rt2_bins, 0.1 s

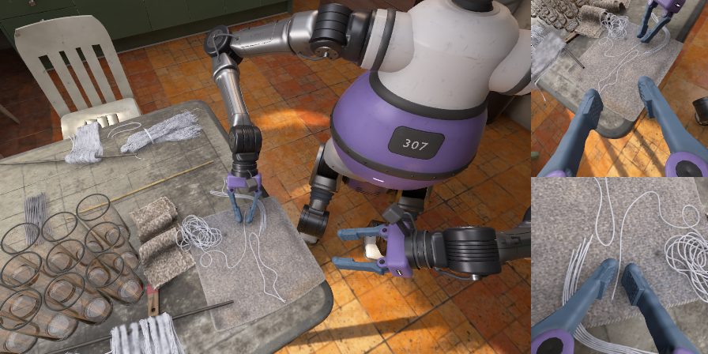R 389 -377 24, 60 16 -79, 26 -97 0, 8. L 480 -133 176, -3 -82 -57, -100 3 0, 45. Camera 757 -228 725, -59 -15 -80, -27 96 2

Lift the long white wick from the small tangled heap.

0 128 128 126 128 128 128 232 128 128 128 128 128 128 141
